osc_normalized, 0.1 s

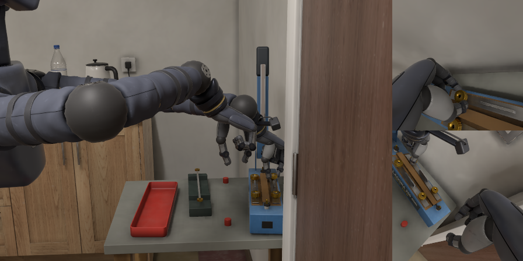R 597 -157 201, 0 1 -100, 98 20 0, 15, tips 15 26 124, 15 68 125, 7 43 74, -10 41 66, -21 39 60. L 751 53 82, -3 -2 -100, -89 -45 4, 9, tips 15 -29 124, 15 -63 126, 6 -45 63, -10 -42 56, -22 -42 51. Base. Camera 374 -1163 525, 13 96 -24, 99 -14 -2

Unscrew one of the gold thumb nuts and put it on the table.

[0.000, 0.000, 0.000, 0.000, 0.000, 0.000, 0.69, 0.000, 0.000, 0.000, 0.000, 0.000, 0.000, 0.000, 0.000, 0.000, 0.000, 0.000, 0.000, 0.000, 0.000, 0.000, 0.000, 0.000, 0.000, 0.000, 0.000, 0.000, 1.00, 0.000, 0.000, 0.000, 0.000, 0.000, 0.000, 0.000, 0.000, 0.000, 0.000, 0.000, 0.000, 0.000, 0.000, 0.000, 0.000, 0.000, 0.000]
